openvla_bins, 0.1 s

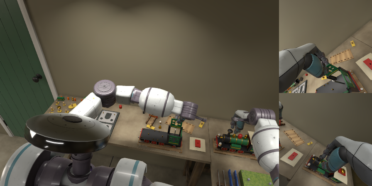R 551 203 1099, -1 76 64, 20 -63 75, 13, tips 22 41 153, 34 75 155, 9 74 154. L 248 167 1211, -20 68 71, -19 68 -71, 0, tips 22 -48 152, 34 -67 154, 9 -69 154. Base. Camera 1115, 1 -77 -64

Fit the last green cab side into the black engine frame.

128 128 128 128 128 128 27 128 128 128 128 128 128 128 128 128 128 132 133 128 128 128 0 128 128 128 128 128 128 128 128 128 128 128 128
